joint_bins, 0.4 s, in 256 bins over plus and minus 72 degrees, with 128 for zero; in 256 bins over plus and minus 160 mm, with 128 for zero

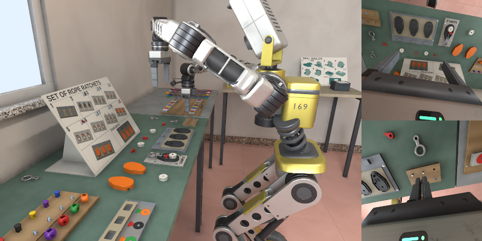R joints 104 49 -102 108 -82 86 -127, 422 -203 79, 0 0 -100, 8 -100 0, 5. L joints 126 22 -102 79 -58 99 -124, 452 88 269, 0 0 -100, 0 100 0, 110. Torso joints 285. Base. Camera 89 1001 425, 28 -91 -31, -96 -29 0

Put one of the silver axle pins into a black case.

128 101 130 128 131 123 154 1 128 128 128 129 128 128 128 255 130 128 128 128
